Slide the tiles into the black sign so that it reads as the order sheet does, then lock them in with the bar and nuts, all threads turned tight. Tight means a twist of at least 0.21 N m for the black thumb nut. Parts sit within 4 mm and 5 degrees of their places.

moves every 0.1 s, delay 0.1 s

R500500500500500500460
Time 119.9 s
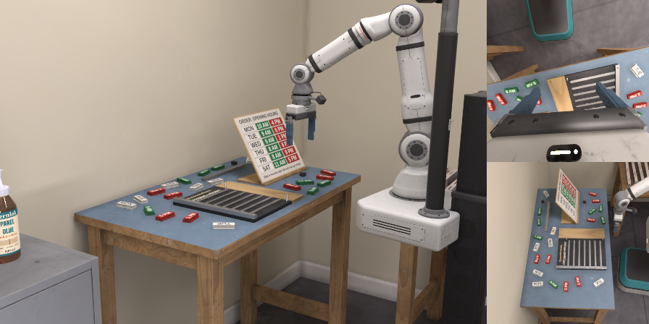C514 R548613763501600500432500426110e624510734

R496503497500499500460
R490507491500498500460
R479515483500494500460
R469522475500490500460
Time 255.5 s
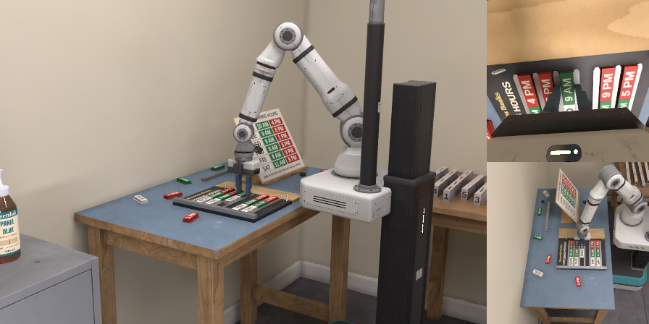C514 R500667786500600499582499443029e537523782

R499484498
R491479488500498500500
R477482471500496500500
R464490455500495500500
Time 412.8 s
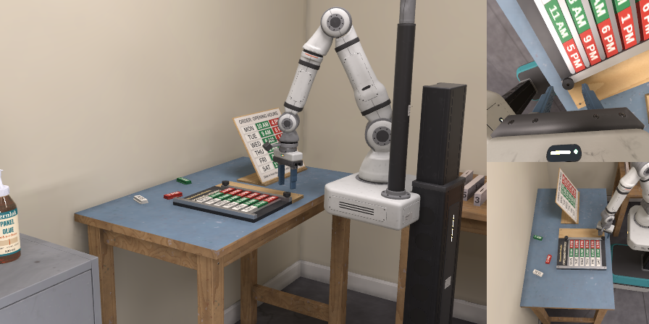C514 R538653775500600500444500583054e578511766

R500454500
R499467500
R499481500
R499492500
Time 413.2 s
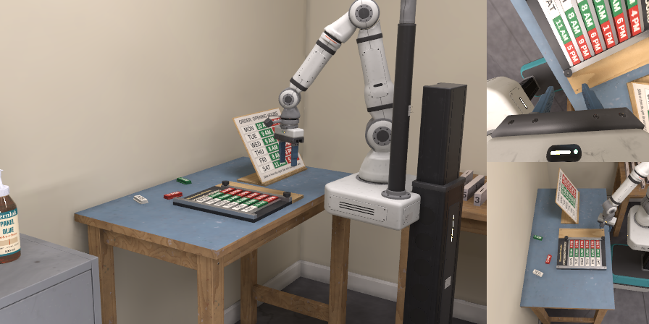C514 R539634775500600500444500583054e597505761

R500498500
hold
hold
hold
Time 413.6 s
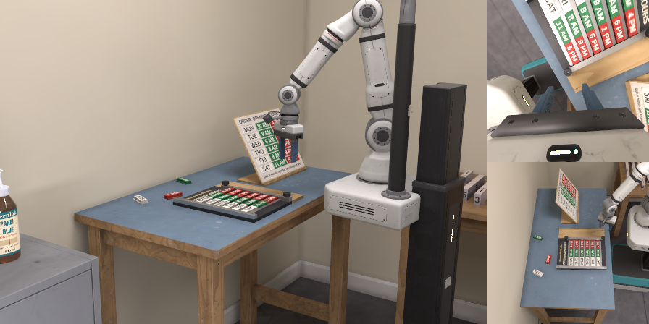C514 R538632775500600500444500583054e599504761

hold
hold
hold
hold
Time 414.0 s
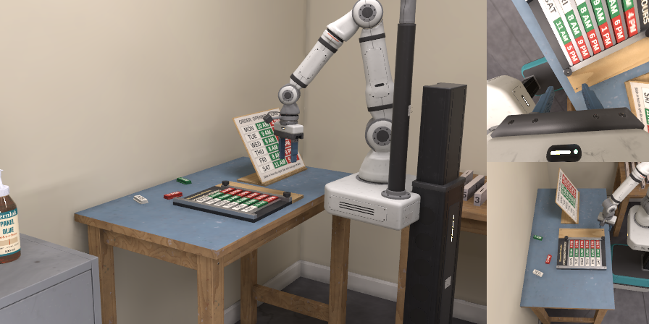C514 R538632775500600500444500583054e599504761

hold
hold
hold
hold
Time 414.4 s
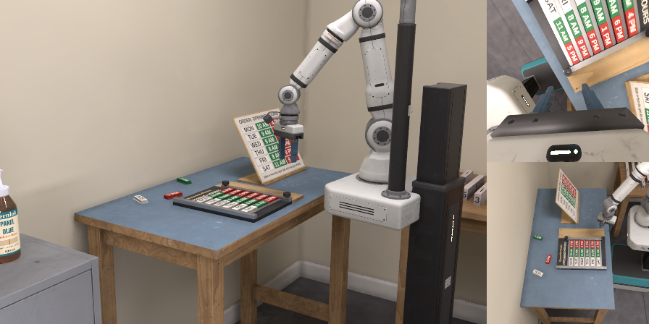C514 R538632775500600500444500583054e599504761

done
